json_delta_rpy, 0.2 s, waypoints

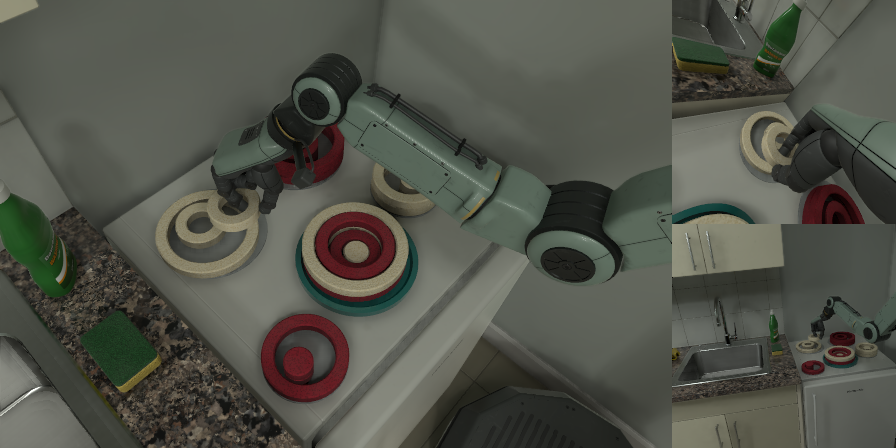R 743 141 959, -4 -3 -100, 91 42 -5, 5, tips 20 38 148, 22 73 150, 8 53 81, -13 49 71. Base. Camera 358 485 1614, 32 -49 -81, -81 -59 3

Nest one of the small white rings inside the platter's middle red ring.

{"arm": {"position": {"x": -44.6, "y": -19.4, "z": 5.3}, "rotation": {"roll": -0.5, "pitch": 1.5, "yaw": -0.5}, "grip": 0.00, "thumb": {"thumb_x": 0.0, "thumb_y": 3.4, "thumb_z": -0.7}, "index": {"index_x": 0.2, "index_y": -3.6, "index_z": -0.5}, "middle": {"middle_x": -0.1, "middle_y": 0.0, "middle_z": -0.2}, "ring": {"ring_x": 0.0, "ring_y": 0.0, "ring_z": -0.1}}}
